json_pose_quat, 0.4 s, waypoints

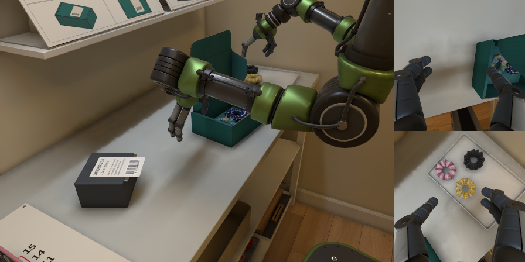R 647 -290 923, 45 -23 -86, -47 -88 -1, 82, tips 0 -50 146, 12 49 147, -12 49 147. L 525 215 874, 27 -19 -94, 3 -98 20, 105, tips 0 62 145, 12 -60 147, -12 -60 147. Base. Camera -5 747 1289, 59 -62 -51, -74 -67 -4
{"right": {"position": [0.647, -0.290, 0.923], "rotation": [0.057, 0.936, -0.237, 0.254], "gripper": 0.082, "thumb": [0.000, -0.050, 0.146], "index": [0.012, 0.049, 0.147], "middle": [-0.012, 0.049, 0.147]}, "left": {"position": [0.525, 0.215, 0.874], "rotation": [0.099, 0.986, 0.028, 0.134], "gripper": 0.105, "thumb": [0.000, 0.062, 0.145], "index": [0.012, -0.060, 0.147], "middle": [-0.012, -0.060, 0.147]}, "base": [0.000, 0.000, 0.000]}

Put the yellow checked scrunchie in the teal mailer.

{"right": {"position": [0.675, -0.333, 0.890], "rotation": [0.065, 0.935, -0.230, 0.263], "middle": [-0.012, 0.050, 0.147]}, "left": {"position": [0.525, 0.214, 0.874], "thumb": [0.000, 0.061, 0.145], "index": [0.012, -0.061, 0.147], "middle": [-0.012, -0.061, 0.147]}}
